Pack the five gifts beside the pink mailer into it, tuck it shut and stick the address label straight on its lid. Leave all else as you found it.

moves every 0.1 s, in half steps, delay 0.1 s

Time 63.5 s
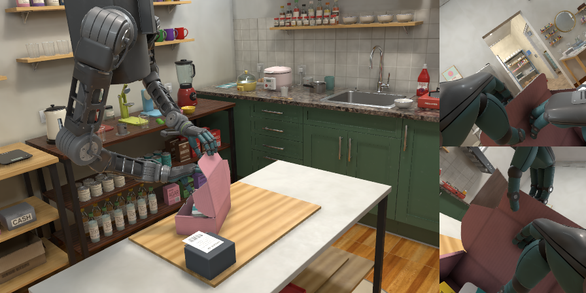C518 R472650596565576502576435504090t515494624i521599625m504599625r489596622e391579525 L476623605536581454450558564044t515482625i521421626m504425625r487425622e411550709

Rr496510498 Li501510499
Rr496510498 Li500510498
R509500496501500502500r496511498 Li500510498
hold
Rr496511497
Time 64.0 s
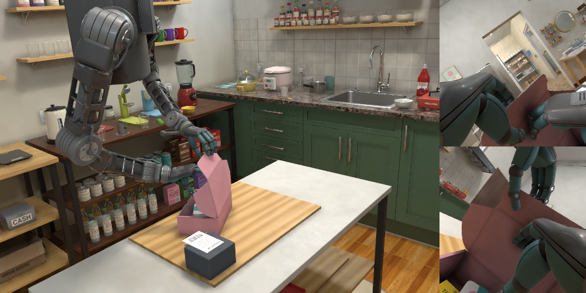C518 R472650596565576503576435504090t515494624i521599625m504599625r488597622e391579525 L475623605536581454450558564042t515482625i521424625m504425625r487425622e411550710

Rr496511497
hold
hold
Rr496509498 Li499508499
hold
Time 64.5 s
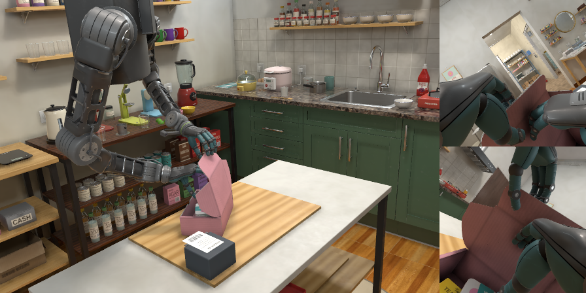C518 R473650596564577503577436504090t515494624i521599625m504599625r487600621e391579525 L475623605536581454450558564042t515482625i521425625m504425625r487425622e411550710

hold
R506504495500498500500r497508498 L490510503499498498500
R505516494500492500500 L476520505494492495500
R506526491500492500500r498507498 L468534507490492493500
R507534490 L468542507487496489500i501508499
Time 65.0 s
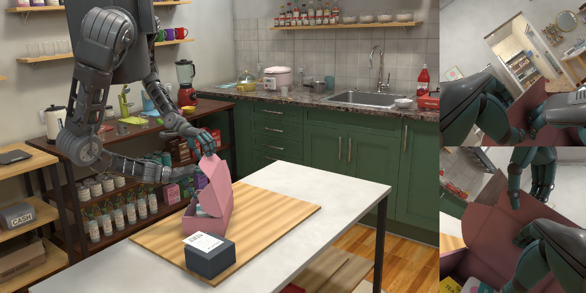C518 R473652596564577504576436506090t515494624i521599625m504599625r486602621e392580524 L474625606539580454449560561041t515482625i520426625m504425625r487425622e410551709

R511536492r499505499e519506509 L478550507489500488500
R510536493r499503499e519506513 L484554505490502490500
R505530494r499502500e517506510 L491552502492502493500i500507499
R505522496r499500500e514504505 L500546500
R506512498r500499500e507502502 L509520498
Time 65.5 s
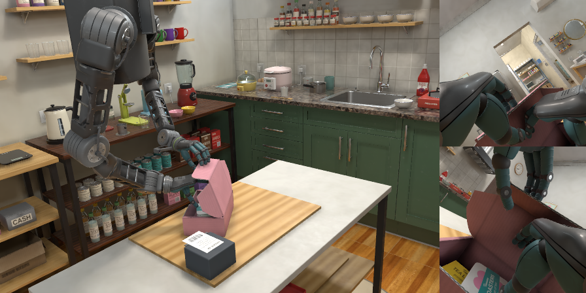C518 R473660594564576505576435507090t515494624i521599625m504599625r486605620e397581525 L469635606546571447454570554041t515482625i522427625m504425625r487425622e413556706

R506504498r501497501 L514484499i499503499
R508500497r502496501 L530450507501500502500i499500500m500502500
R508500497r502496501 L548430522i499499500
R507502500 L568440545503498508500i500499500
R503504500t500499500 L576466563506496518500i500499500
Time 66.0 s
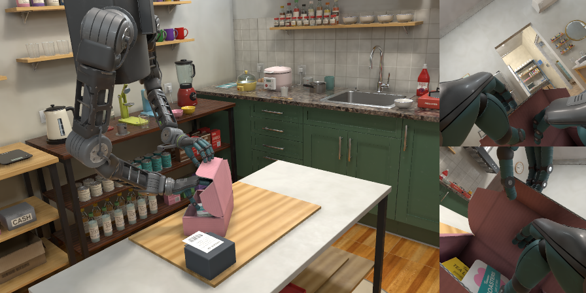C518 R475661593564577505576436507089t515495624i521599625m504599625r487602621e398582525 L474630608546571446454571554039t515482625i521429625m504425625r487425622e415553708

R500506500r500499500 L580496578508496524500i500498500
R500508500 L579514583509494528500i500497501
R502508499 L577522585510494530500
R502508499t501497499 L576526583511494532500
Rt502496499 L577526585511494532500
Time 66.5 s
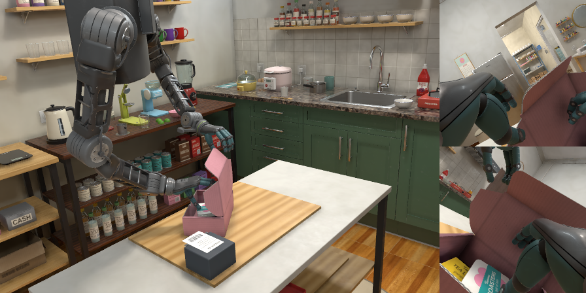C518 R475662593563577506577436507087t514497625i521599625m504599625r488600621e398582525 L493629627532582453438556556041t515482625i521426626m504425625r487425622e425542717

Rt502495499 L577524585511494532500
L570524575511494532500
Rt502494499 L563526558510494530500
L554528540508494531500e561488492
Rt503494499 L543534511507494532500
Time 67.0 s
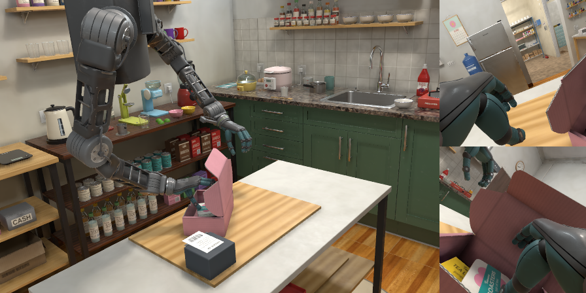C518 R475662593563577506577437507088t514497625i521599625m504599625r488600621e398582525 L509636647510592462424532557041t515482625i521425626m504425625r487425622e441534719

Rt503493499 L530540483506492535500
L512544446507492537500
Rt503492498 L499546421506494535500
L488546407505494534500
Rt503492497 L485544412505494531500
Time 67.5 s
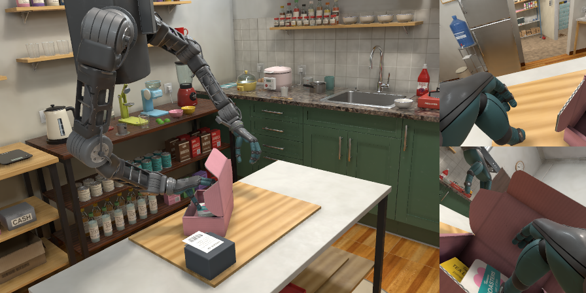C518 R476662593563577505577436507088t514496625i521599625m504599625r488600621e398582525 L515646640485593467415505553041t515482625i521425626m504425625r487425622e463534711

Rt502491497 L488532429505496524500
L490522453503498515500
Rt502491498 L493512478
L497504492500500503500
hold
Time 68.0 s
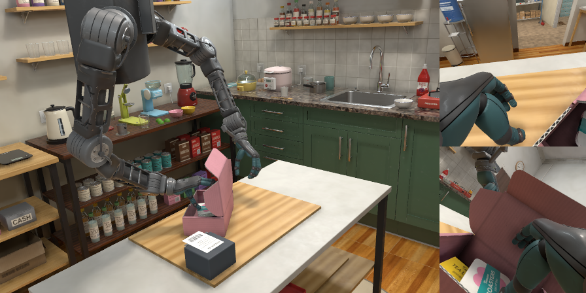C518 R476662593563577505577436507089t515495624i521599625m504599625r488600621e398582525 L512653625469590469414488550041t515482625i521425626m504425625r487425622e478536700

hold
hold
L497498512498490497500
Rt502491498 L492498523495484494500
L473502530495486494500
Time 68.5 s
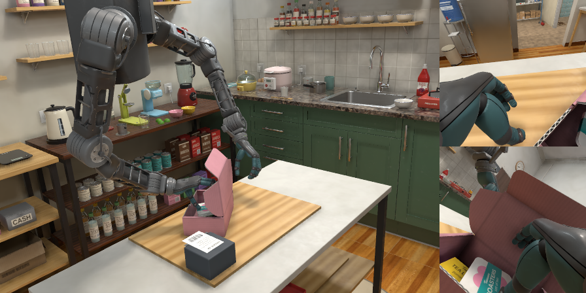C518 R476661593563577506577436507090t515494624i521599625m504599625r488600621e398582525 L512653625470590467413489549041t515482625i521425626m504425625r487425622e476537700

Rt502492498 L460502520494494492500
Rt502494499 L450504510496498491500
Rt502495499 L447506502496500491500
Rt501496499 L450504492
Rt501497499 L453502483t501502500
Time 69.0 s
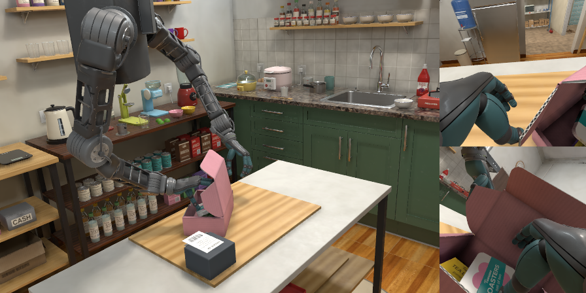C518 R475662593563577506577437507092t516492624i521599625m504599625r488600621e398582525 L503654629479590463410497543039t514479624i521425626m504425625r487425622e457544709

L458492474t501504500
Rt501497499 L462480468t503505500
L469472465e492496506
L477468465t504504500e499492506
Rt501497500 L483470467t505503501e502494503
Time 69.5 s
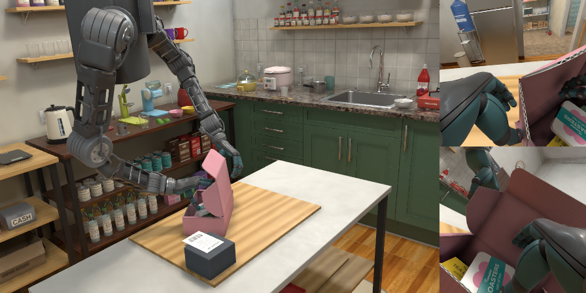C518 R475662593563577505577437507091t515493624i521599625m504599625r488600621e398582525 L493651624480590462410498544040t512481624i521425626m504425625r487425622e449546711

L487474472e501496502
L493484480t505501500i500501499e503498500
Lt505499500e502500499
Rt501498499 Lt504498500
L498500497t502498500r500503500
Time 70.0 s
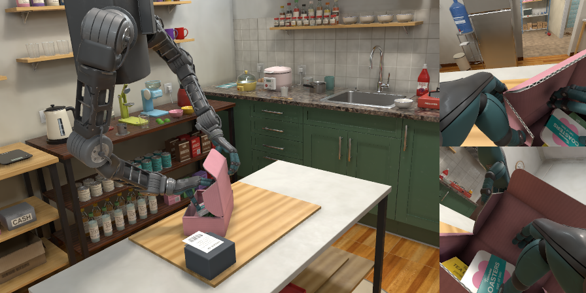C518 R475662593563577505577436507091t515493625i521599625m504599625r488600621e398582525 L491645619480590462410498544045t515485624i521424625m504425625r487425622e450545711

Lt500493499i500504499m500502499r500505500
Rt500501499i500496500m500496500r500496500 Lt501490498i500506499m500503499
Rt500512500i500487500m500488500r500488500 L504500505t501492499i500504500m500501500r500501500
Rt500513500m500488500r500488500 L509498516501500504500t501499500i501500500m500498500r500496500
R497486500t500513500i500488500m500488500r500488500 L512498523t501505501i500497501m500495501r500492500
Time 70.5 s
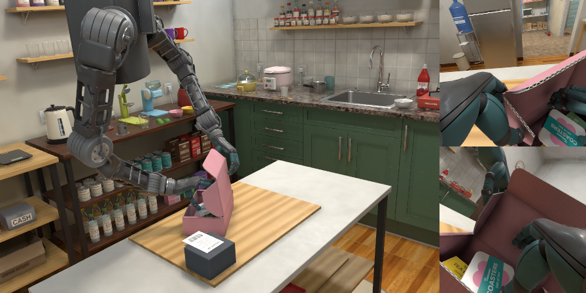C518 R475662593563577505577436507082t515498624i521594625m504595625r488595621e398582525 L491645619479590462410498544038t515479623i521425625m504427625r487429622e450545711

R493460500t500512500i500488500m500488500r500488500 L513498525502500503500t500507501i500496500m500495500r500492500
R473450480502498503500t500512500i500489500m500488500r500488500 L505500516502500503500r500495500
R454452454504498509500t500504500i500498500m500499500r500494500 Lt501505500
R441466430506496515500i500498500m500498500
R434478417509496518500t500502500i500498500m500497500r500498500e434456410 Lt502503500
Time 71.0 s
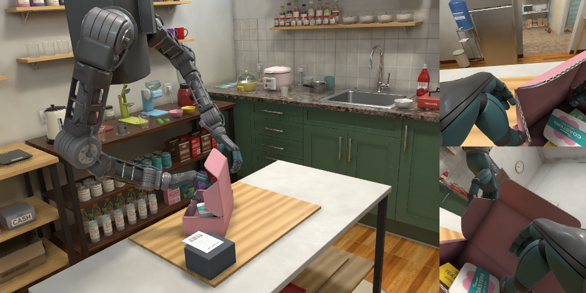C518 R471654589561579507578438507046t515516624i521577625m504578625r488577622e390579517 L493645623477590463410495544049t514485624i521421625m504422625r487421622e453541712

R434490407510496520500e446450406
R434492407511496519500t500502500i500499500m500499500e456446406
R436492406510496520500t500508499i500495499m500498499e467444405
R436492406510498520500t500502500i500498500m500499500 Lt502500500
R437490407511496522500t500507499i500496499m500497499 Lt502499500
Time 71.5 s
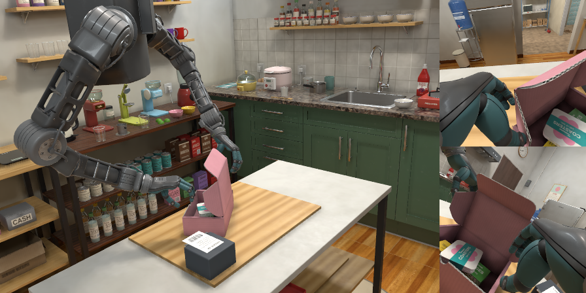C518 R454650568546587516588452506042t515518624i521575625m504576625r488575622e377566494 L493645623477590463410495544051t514487624i521421625m504422625r487421622e453541712

R441492407511496522500t500498501i500502501m500500501
R473490416512496526500i500502500 Lt502499500
R510490433513496531500 Lt502498500
R557488466514494529500
R586488496513494525500
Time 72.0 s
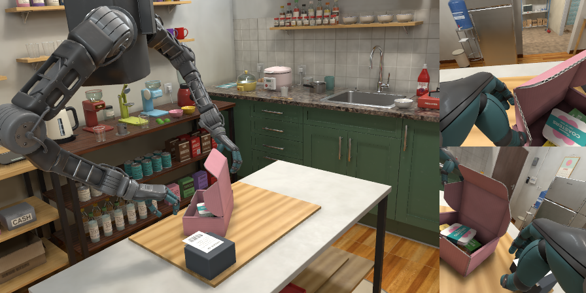C518 R444648547526593526596472505040t515519625i521574625m504575626r488575622e378551471 L493645623477590463410495544050t515486624i521421625m504422625r487421622e453541712

R605488517511496522500e566534481
R608488525510496520500e599542472
R609490524510496520500e622540467 Lt501499500
R611490525511496522500
R608490525511496522500
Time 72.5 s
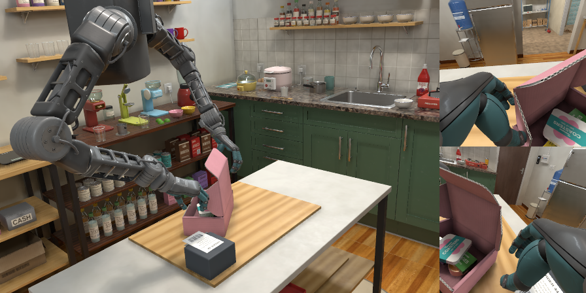C518 R467645550506593536599491507041t515519625i521575625m504575626r488575622e396558465 L493645623477590463410495544049t516485624i521421625m504422625r487421622e453541712

R602492524510496520500
R573494528507496517500
R531498532 Lt500499500
R497502527
R489502516
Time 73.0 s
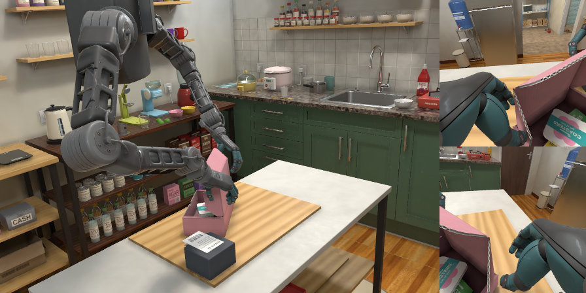C518 R488644557492590542599505510041t515519625i521575625m504575626r488575622e421564464 L493645623477590463410495544049t516485624i521421625m504422625r487421622e453541712

hold
hold
Lt500500501
R500500503 Lt500496500i500504500m500504500r500504500
R498500514501500504500 L501500494501498502500t500495500i500502500m500501500
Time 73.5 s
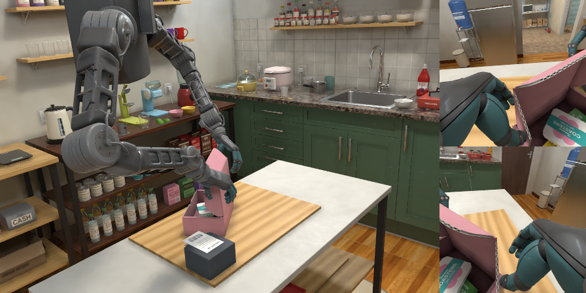C518 R486644559492590542599505510041t515519625i521575625m504575626r488575622e420565466 L493645623477590463410495544048t515485625i521421625m504422625r487421622e453541712

R496502525500498507500 L500500490504498505500t501489499i500506500m500503500
R498500534499498506500 L500498483t502483497i500509499m500504499
R499500536t501500499 L499498481502500503500t502486497i500508499
R497500537 L494500482t502492498m500505499r500507500
R500500527 L495500484t502499500i500503500m500503500r500508500
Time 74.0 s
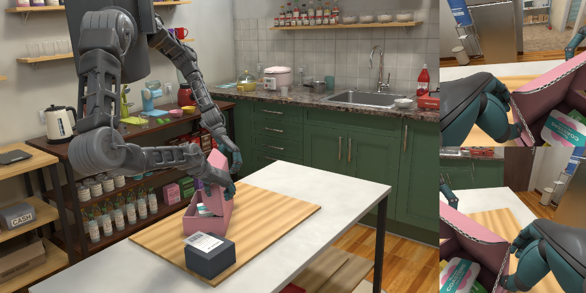C518 R485644565488590542599508511041t514518624i521575625m504575626r488575622e422568469 L493645621475590465410491543027t514471623i521429625m504427624r487425622e455541711

R502500516 Lt502502501i500502500
R502500506t503502500 L497500492t502503501i500501500m500500501r500504500
hold
Rt504502500 Lt502502501
Rt504503500 Lt502502501
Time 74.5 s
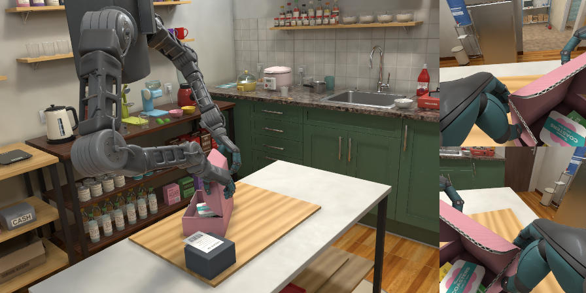C518 R486644568488590542599508511042t513517624i521575625m504575626r488575622e422570472 L493645619475590465410491543028t513473623i521430625m504429625r487433622e456542711

R498500501 L493502498497500500500i500500501
R489504498503502490500t504503500e477498499 L486504498493500490500r500501500
R478506497505502479500t505504500e451500504 L476508501490500483500m500501500e436528507
R468510497504500475500 L470512503487502479500t502506500i500497499m500496500r500491500
R474510499505500476500 L474512502486502481500t502501500i500501499m500501500r500501500
